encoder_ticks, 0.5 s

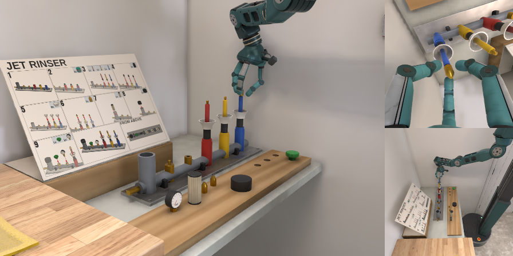R joints 7 57 32 -24 -95 -74, 637 -79 200, 10 24 -97, 39 88 26, 29, tips 0 -23 153, 19 11 152, -20 11 152. Torso joints 830. Base. Camera -338 673 382, 84 -48 -25, -50 -87 0
2131,2693,2408,1775,962,1202,29,0,-23,153,19,11,152,-20,11,152,830,0,0,2048

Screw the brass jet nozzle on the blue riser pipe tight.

2131,2695,2407,1777,957,1213,14,0,-14,153,12,8,152,-13,8,152,830,0,0,2048
